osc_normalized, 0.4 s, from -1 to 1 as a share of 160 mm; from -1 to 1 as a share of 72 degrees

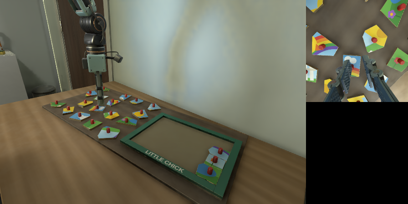R 474 176 789, 0 0 -100, -49 -87 0, 28. Base. Camera 168 -403 1061, 67 62 -41, 69 -72 4

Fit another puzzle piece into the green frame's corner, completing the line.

[-0.029, 0.138, -0.050, 0.004, 0.001, 0.008, 0.59, 0.000, 0.000, 0.000]
